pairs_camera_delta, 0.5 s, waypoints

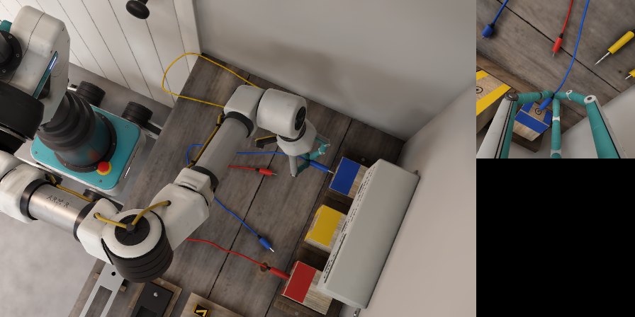R 162 -1 1468, 27 29 92, 34 -92 19, 2, tips 0 -13 199, 2 2 199, -5 4 198. Base. Camera 1508, 0 -20 -98

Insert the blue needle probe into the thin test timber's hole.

position x=+24 y=+12 z=-3 rotation rx=-0.3 ry=+1.2 rz=-0.2 grip=+15 thumb thumb_x=+0 thumb_y=+18 thumb_z=-7 index index_x=-22 index_y=-13 index_z=-12 middle middle_x=+21 middle_y=-13 middle_z=-11 | base forward=+0 left=+0 turn_left=+0.0
